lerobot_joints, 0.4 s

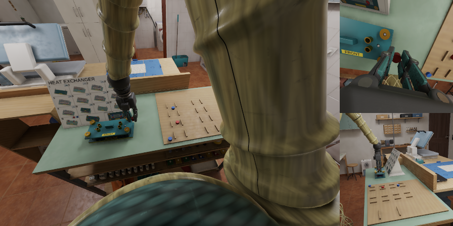R joints 153 -12 22 116 1 -36 39, 601 29 128, -2 -1 -100, -25 -97 2, 20. Torso joints 608. Base. Head -19 46. Camera 126 -26 598, 66 -23 -71, -33 -94 0
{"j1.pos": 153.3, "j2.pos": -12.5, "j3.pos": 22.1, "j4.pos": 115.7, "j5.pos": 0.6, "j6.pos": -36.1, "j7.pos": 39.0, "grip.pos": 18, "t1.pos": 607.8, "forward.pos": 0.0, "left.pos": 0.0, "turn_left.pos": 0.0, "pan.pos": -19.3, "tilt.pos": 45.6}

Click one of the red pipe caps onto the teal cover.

{"j1.pos": 148.0, "j2.pos": -13.3, "j3.pos": 29.0, "j4.pos": 108.2, "j5.pos": -7.7, "j6.pos": -38.7, "j7.pos": 48.7, "grip.pos": 9, "t1.pos": 606.9, "forward.pos": -0.1, "left.pos": 0.1, "turn_left.pos": 0.0, "pan.pos": -19.3, "tilt.pos": 45.6}
